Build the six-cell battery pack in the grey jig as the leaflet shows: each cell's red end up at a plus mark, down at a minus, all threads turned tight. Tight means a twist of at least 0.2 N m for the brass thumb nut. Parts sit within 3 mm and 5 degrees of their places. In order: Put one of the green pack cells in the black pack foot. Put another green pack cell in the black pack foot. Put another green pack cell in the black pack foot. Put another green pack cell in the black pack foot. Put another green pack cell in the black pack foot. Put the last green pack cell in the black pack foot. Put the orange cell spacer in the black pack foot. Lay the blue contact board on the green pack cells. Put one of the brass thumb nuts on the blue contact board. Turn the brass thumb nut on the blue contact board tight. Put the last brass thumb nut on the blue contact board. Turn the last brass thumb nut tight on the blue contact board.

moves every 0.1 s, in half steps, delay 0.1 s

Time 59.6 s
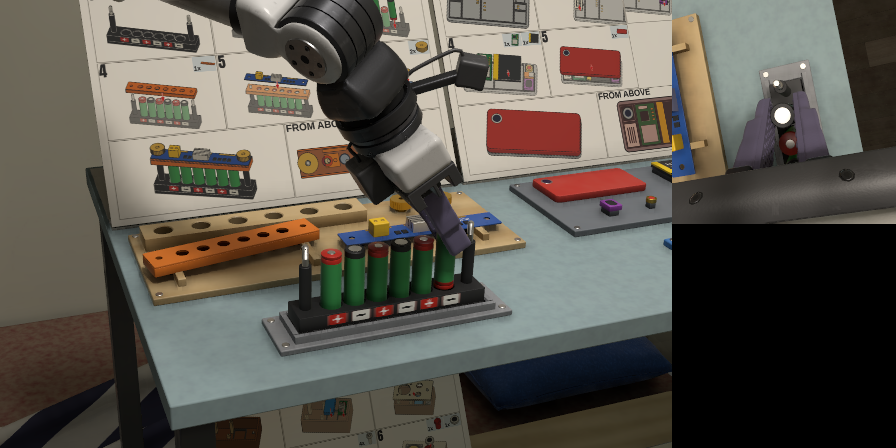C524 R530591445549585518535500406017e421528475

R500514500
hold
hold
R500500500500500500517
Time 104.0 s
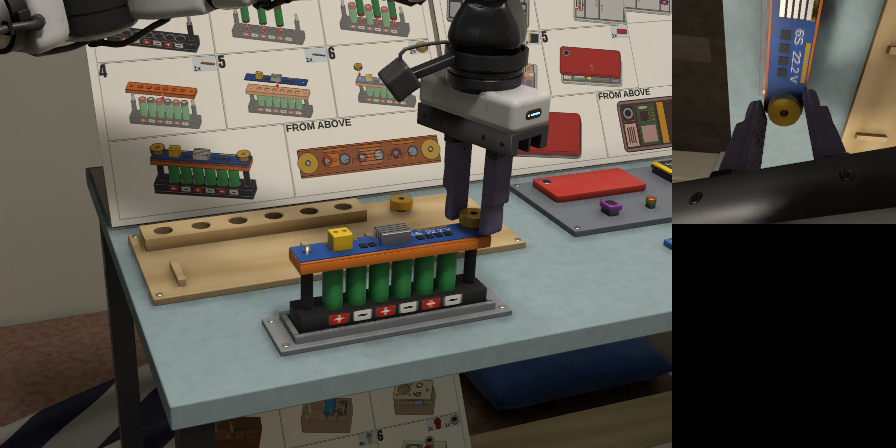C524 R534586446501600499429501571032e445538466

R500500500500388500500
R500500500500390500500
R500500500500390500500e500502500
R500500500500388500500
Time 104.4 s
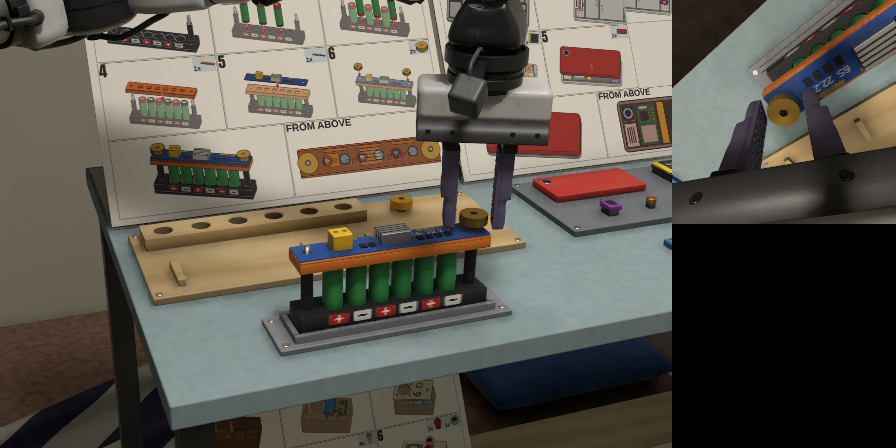C524 R534586446500600499400500497032e445537465

R500500500500388500500
R500500500500388500500
R500500500500388500500
R500500500500390500500
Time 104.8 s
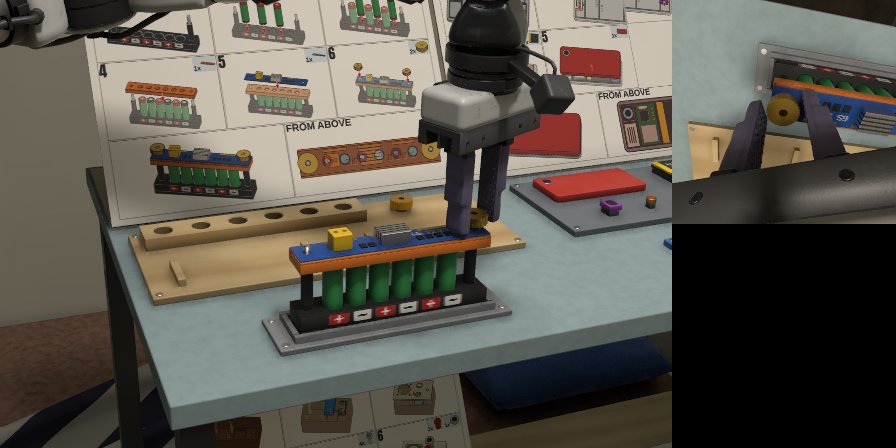C524 R534586446500600499435500424032e445537465

R500500500500390500500
R500500500500388500500
R500500500500388500500
R500500500500388500500
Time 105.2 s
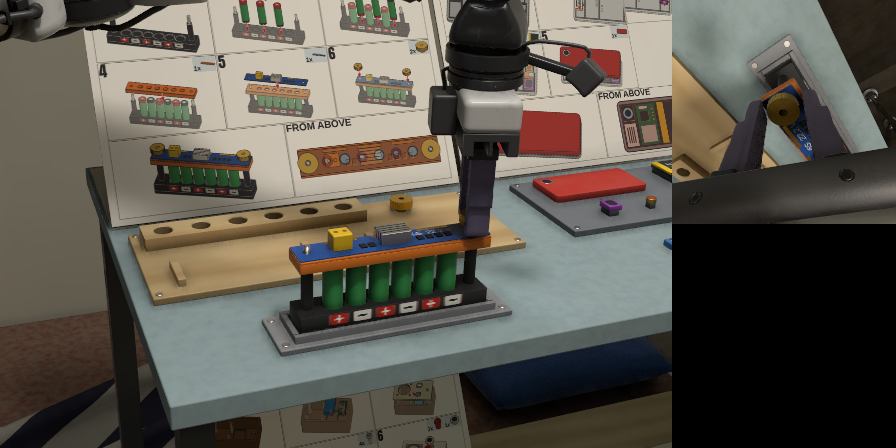C524 R534586446500600499511499401032e445535465

R498500501500388500500
R498500501500390500500
R500500500500390500500
R500500500500388500500e502494499
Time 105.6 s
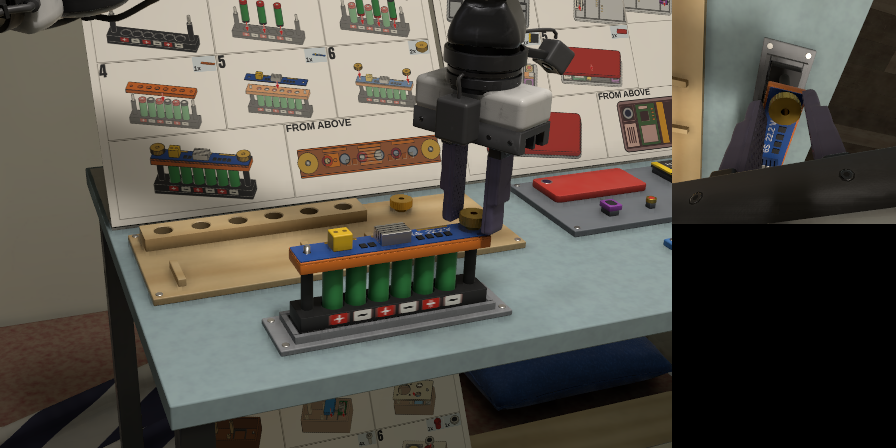C524 R533586446500600499580499440032e445533465

R500500500501388502500
R500500500501388502500
R500500500500390500500
R500500500502390499500
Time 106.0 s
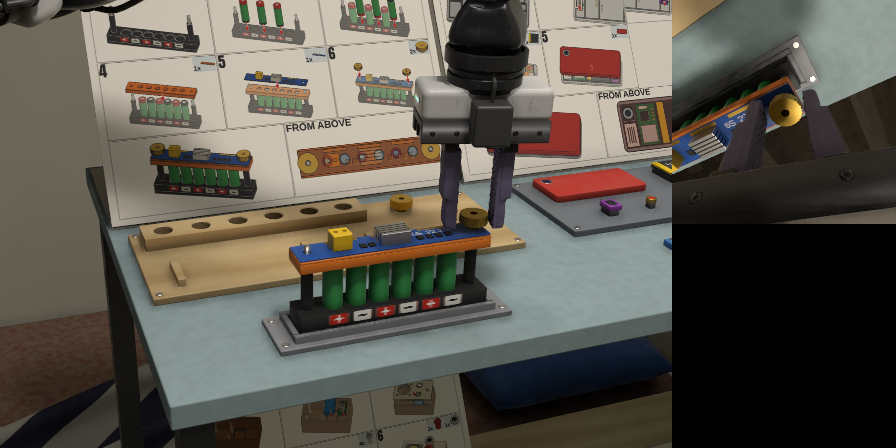C524 R534586446500600499598500519032e445531465

R500500500500388500500
R500500500500396500500e503494498
R500500500500434500500
R500500500500476500500
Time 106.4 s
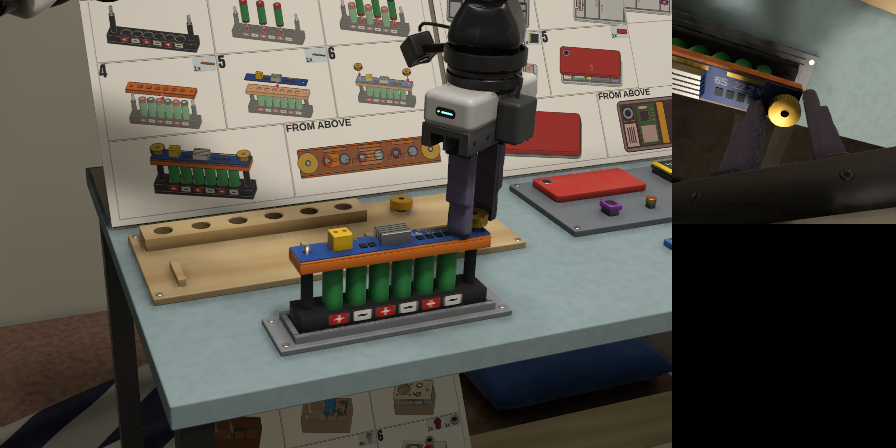C524 R533586446500600499558500581032e444528464

R500500500500496500500
hold
R500500500500500500468
hold
R503500501
hold
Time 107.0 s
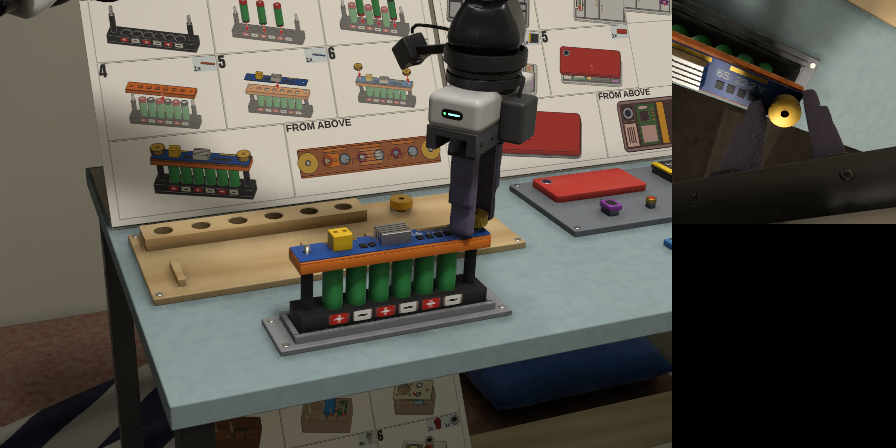C524 R533586446500600499554500584031e444528464

R502500499500508500500
R502500499500546500500
R502500499500588500500
R502500499500608500500
